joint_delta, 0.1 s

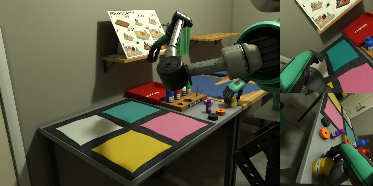R joints 32 96 -69 112 130 -23 -96, 353 -366 837, 25 -9 -97, 35 94 0, 49, tips 16 14 125, 21 77 126, 4 78 126, -13 71 122, -28 72 109. L joints 74 30 -50 107 45 -104 53, 522 85 1136, 0 0 -100, -100 0 0, 96, tips 15 12 123, 21 -106 124, 4 -106 125, -12 -107 122, -28 -104 102. Torso joints 309. Base. Camera -217 1057 1365, 65 -70 -30, -74 -67 -3

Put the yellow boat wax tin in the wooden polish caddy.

R503511505510498495509485t501518498i500490499m500493499r500499500l500500500 L500500500501500500500500 B500500500
